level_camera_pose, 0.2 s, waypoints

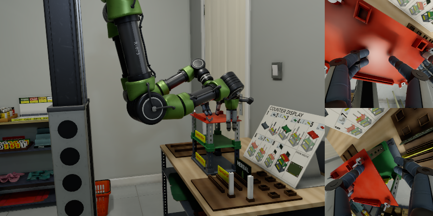R 291 238 1181, 12 90 42, -25 44 -87, 63, tips 0 -40 145, 12 40 146, -12 40 147. L 232 215 1314, 8 99 -13, 51 -16 -85, 42, tips 0 30 145, 12 -29 147, -12 -29 147. Base. Camera 474, 0 14 99, 100 3 0
R573560545512590542475544413063t500500500i500500500m500500500 L558554578508599487551484415042t500500500i500500500m500500500 B500500500

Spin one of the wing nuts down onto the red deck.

R578560548512590542475544413065t500499501i500500501 L558557578509598485551483416053i500489502m500491503
